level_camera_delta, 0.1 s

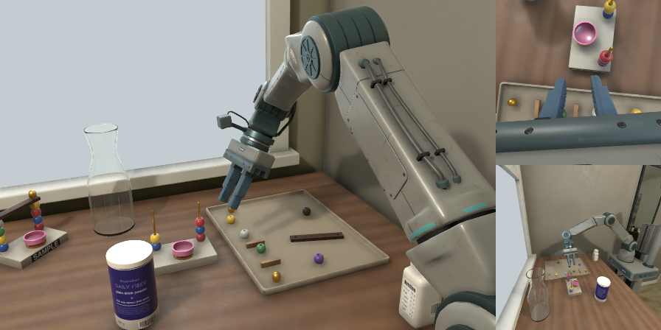R -47 416 877, -43 86 -27, -52 0 85, 31. Base. Camera 541, -1 36 93, 100 2 0

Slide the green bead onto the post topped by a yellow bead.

R510509497500480500500 B500500500
